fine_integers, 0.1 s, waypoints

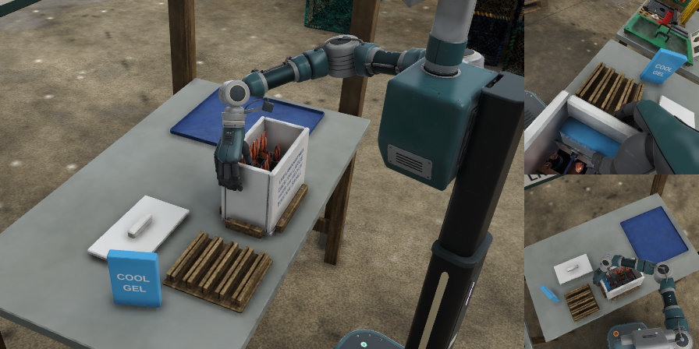R 470 125 169, -18 -26 -95, -29 94 -20, 51, tips 25 25 124, 22 91 125, 4 92 125, -13 91 122, -28 99 105. Base. Camera -327 1082 1063, 50 -65 -58, -77 -63 4
47028,12485,16907,3933,-28784,3426,5119,2454,2526,12442,2169,9115,12516,374,9176,12512,-1281,9124,12183,-2784,9861,10538,0,0,0

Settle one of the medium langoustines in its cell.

47028,12485,20907,3812,-28760,3414,4620,3180,2960,12331,2252,9055,12495,378,9193,12513,-1276,9127,12185,-2750,9864,10531,45,-40,2
